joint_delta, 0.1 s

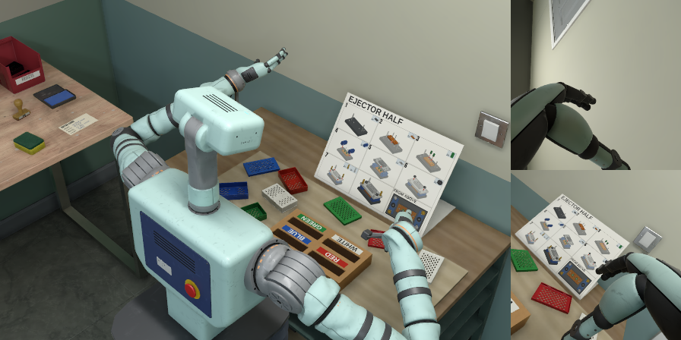R joints 18 61 -12 131 67 -65 58, 447 -212 201, 26 33 -91, 91 24 35, 81, tips 13 -10 103, 18 89 104, 3 90 105. L joints 28 66 -5 120 7 -29 9, 547 320 462, 95 31 10, -23 84 -49, 81, tips 13 10 103, 18 -89 104, 3 -90 105. Torso joints 331. Base. Camera -638 -813 1353, 55 56 -62, 70 -71 -2

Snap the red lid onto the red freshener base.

R499500501500500501499500t500500500i500500500m500500500 L514454422474720299584500t500500500i500500500m500500500 B500500500
